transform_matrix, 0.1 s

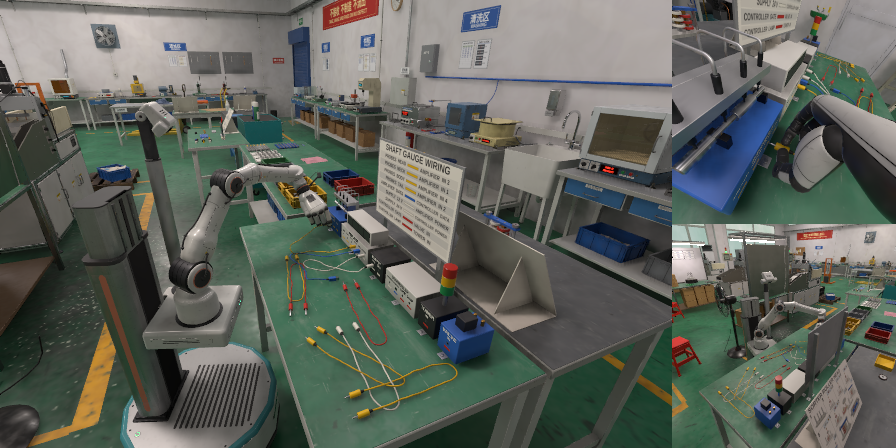R 561 438 858, 33 12 -94, 39 -92 2, 0, tips 25 52 154, 26 78 157, 10 64 89, -14 61 79, -31 60 72. Base. Camera 540 -1045 1554, 4 91 -42, 100 -4 0
matrix: 0.861 0.386 0.331 0.561 0.367 -0.922 0.120 0.438 0.351 0.018 -0.936 0.858; gripper: 0.000; thumb: 0.025 0.052 0.154; index: 0.026 0.078 0.157; middle: 0.010 0.064 0.089; ring: -0.014 0.061 0.079; little: -0.031 0.060 0.072
base: 0.000 0.000 0.000

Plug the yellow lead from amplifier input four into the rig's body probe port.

matrix: 0.861 0.385 0.332 0.549 0.367 -0.923 0.119 0.434 0.352 0.020 -0.936 0.858; thumb: 0.027 0.061 0.150; index: 0.028 0.069 0.152; middle: 0.010 0.064 0.088; ring: -0.015 0.062 0.079; little: -0.031 0.059 0.072
